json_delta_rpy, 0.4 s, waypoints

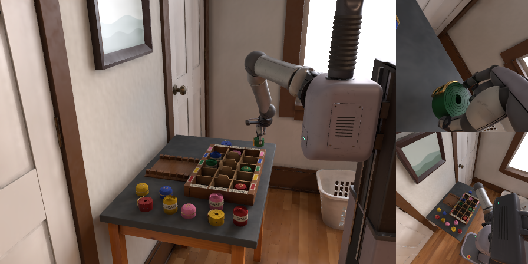R 222 -631 51, 0 0 -100, 12 -99 0, 33, tips 12 8 105, 12 70 105, 5 37 57, -8 34 51. Base. Camera 281 902 679, 14 -92 -36, -99 -15 -2

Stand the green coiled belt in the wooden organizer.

{"arm": {"position": {"x": 49.5, "y": 53.7, "z": 52.9}, "rotation": {"roll": 0.1, "pitch": -0.1, "yaw": 8.2}, "grip": 0.22, "thumb": {"thumb_x": 1.1, "thumb_y": 18.9, "thumb_z": -2.1}, "index": {"index_x": 1.7, "index_y": -18.5, "index_z": -2.2}, "middle": {"middle_x": 0.0, "middle_y": 0.0, "middle_z": -2.3}, "ring": {"ring_x": 0.0, "ring_y": 0.0, "ring_z": -2.7}}}
